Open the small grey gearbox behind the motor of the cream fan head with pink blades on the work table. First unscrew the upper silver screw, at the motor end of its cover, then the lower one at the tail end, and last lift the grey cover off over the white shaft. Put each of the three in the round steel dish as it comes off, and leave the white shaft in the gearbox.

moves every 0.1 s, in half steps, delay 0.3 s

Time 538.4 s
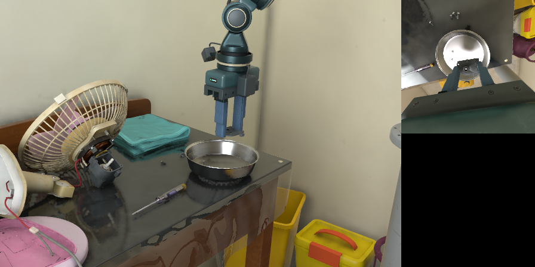C520 R521581484500600500569500572041

R501538498
R501558498
R501566498
R501554498
R500534500
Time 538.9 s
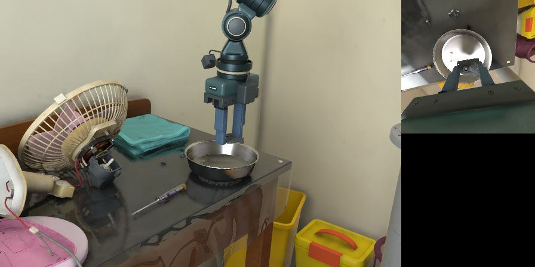C520 R521588483500600500569500572041

R500518500
R500510500
hold
hold
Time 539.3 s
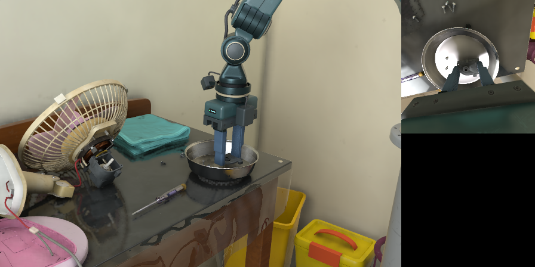C520 R521596483500600500569500572041

hold
R500500500500500500513
hold
hold
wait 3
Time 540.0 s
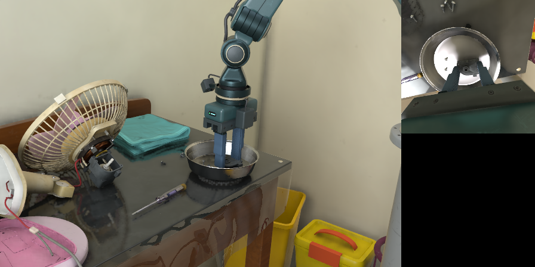C520 R521597483500600500569500572041

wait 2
R500482500
R500462500
R500438500
R500422500500500500526
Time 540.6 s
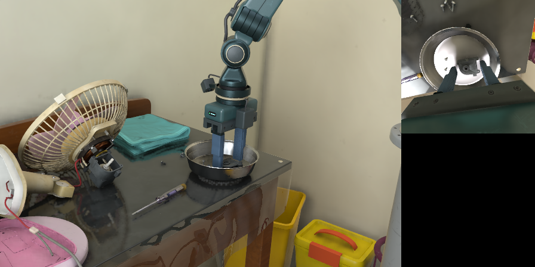C520 R521596483500600500569500572054

R500404500
R500398500
R500404500
R500416500
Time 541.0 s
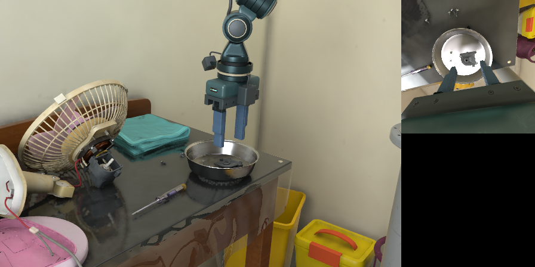C520 R521580483499600500569500572054

R500438500
R500458500
R500478500
hold
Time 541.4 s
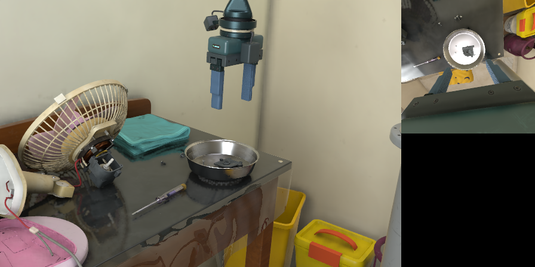C520 R521562483499600500569500572080

hold
hold
hold
hold
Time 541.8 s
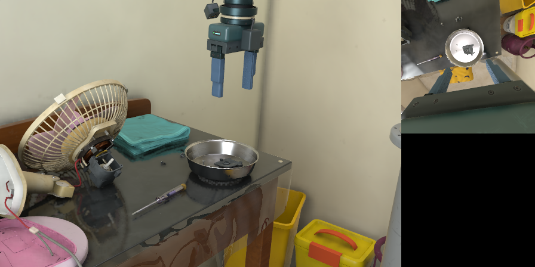C520 R521559483500600500569500572080

hold
hold
hold
hold
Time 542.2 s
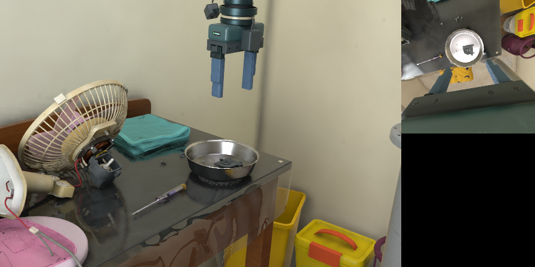C520 R521559483500600500569500572080

hold
hold
hold
hold
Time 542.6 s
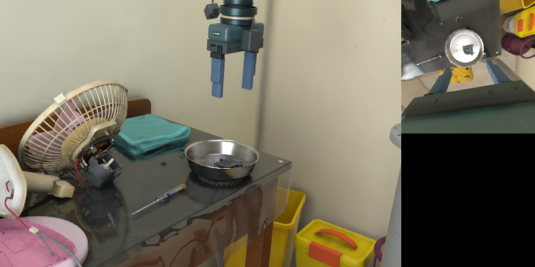C520 R521559483500600500569500572080

done
